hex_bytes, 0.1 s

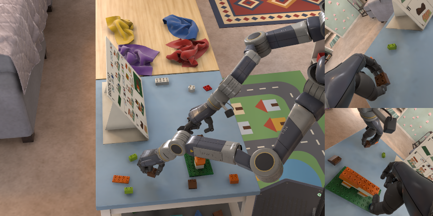R 127 1258 1262, 0 100 0, -99 0 -17, 27, tips 16 18 107, 16 76 107, 6 44 74, -10 40 66, -22 40 59. L -53 1320 1128, -1 100 0, 93 1 -36, 26, tips 15 -25 124, 23 -66 125, 6 -66 125, -10 -40 60, -21 -40 54. Base. Camera 2138, -1 66 75, 100 1 0

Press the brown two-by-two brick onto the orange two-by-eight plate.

6F479E826800800800B898008008008008008008008008008008008008008008008988F078F7FA81075BE23800800800800800800800800800800800800800800800800800800
